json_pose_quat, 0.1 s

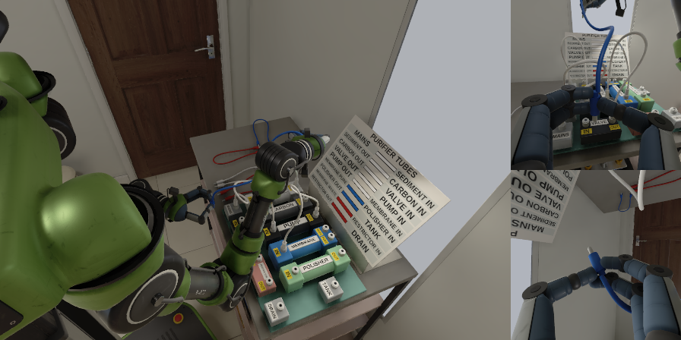R 654 -79 1237, 72 58 -38, -66 74 -13, 0, tips 0 -7 126, 12 14 132, -12 -3 125. L 377 26 1051, 86 -51 -3, -51 -86 -7, 5, tips 0 10 125, 12 -11 131, -12 -12 132. Base. Camera 83 -484 1757, 48 53 -70, 74 -67 1
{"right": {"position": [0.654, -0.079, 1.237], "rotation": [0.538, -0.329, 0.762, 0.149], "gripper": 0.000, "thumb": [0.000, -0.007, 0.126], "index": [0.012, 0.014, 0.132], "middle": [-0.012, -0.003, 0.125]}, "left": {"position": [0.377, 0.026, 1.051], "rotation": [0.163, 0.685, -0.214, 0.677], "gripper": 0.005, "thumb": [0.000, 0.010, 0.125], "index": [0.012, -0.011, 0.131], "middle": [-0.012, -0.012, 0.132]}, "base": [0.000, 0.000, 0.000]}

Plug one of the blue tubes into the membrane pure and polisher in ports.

{"right": {"rotation": [0.538, -0.329, 0.762, 0.148], "thumb": [0.000, 0.012, 0.110], "index": [0.012, -0.010, 0.117], "middle": [-0.012, -0.010, 0.119]}, "left": {"rotation": [0.164, 0.685, -0.213, 0.677], "gripper": 0.000, "thumb": [0.000, -0.003, 0.118], "index": [0.012, 0.004, 0.122], "middle": [-0.012, 0.004, 0.122]}, "base": [-0.021, -0.050, 0.001]}
